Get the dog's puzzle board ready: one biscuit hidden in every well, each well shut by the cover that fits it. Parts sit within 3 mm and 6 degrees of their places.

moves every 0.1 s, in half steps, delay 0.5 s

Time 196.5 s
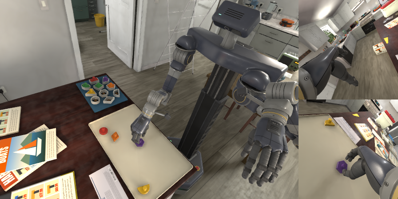C542 R506690382500600500440500420035t515522624i523572626m506572626r490540566l478539559e542684463 L575602305478591464547542577096t515512623i521394624m504394625r487393622l472396602e661614335

R501528504i500493499m500494499
R501516504t500504500i500493499m500494499
R500506503t500504500i500494500m500494500
Rt500504500
Rt500504500i500496500m500495500
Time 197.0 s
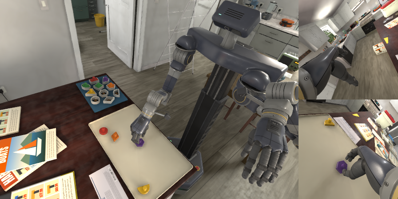C542 R506693381500600500440500420030t515524624i524569626m506569626r490540566l478539559e543685464 L575602305478591464547542577096t515512623i521394624m504394625r487393622l472396602e661614335

Rt500504500i500495500m500495500
Rt500505500
Rt500503499i499498499m500499499
Rt501511496i498496498m500495497r500500498l500500499
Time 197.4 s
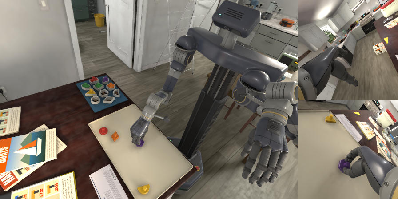C542 R506696382500600500440500420018t515529624i524562625m506562625r490540566l478539559e544685466 L575602305478591464547542577096t515512623i521394624m504394625r487393622l472396602e661614335

Rt502519493i498492496m499492495r500500497l501500497
R501486504t502521492i498490496m499491495
R497472508m499490496r500500497l501501497
R484456524500504500500t501519493m500491496r500500497l501501497
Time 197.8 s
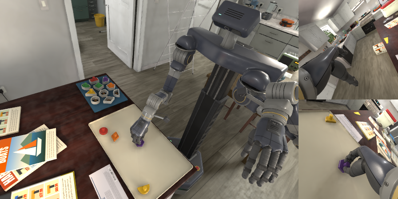C542 R506696382500600500440500420012t515531625i524558626m506558626r490540566l478539559e544685466 L575602305478591464547542577096t515512623i521394624m504394625r487393622l472396602e661614335

R469448546500508500500i498490496
R450458573500514500500r500500497l500500498
R436472594500518500500
R431486603500522500500r500501497l500500498
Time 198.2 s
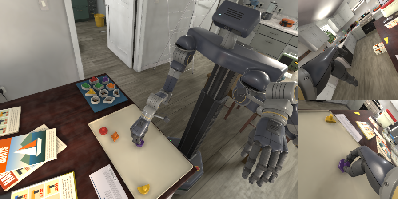C542 R506694382500600500440500420008t516534624i523558625m506557624r490540563l479539557e543685465 L575602305478591464547542577096t515512623i521394624m504394625r487393622l472396602e661614335

R429494604502528499500
R429498604502530499500
R429498602500530500500r500501498l500501499
R429500602501528502500
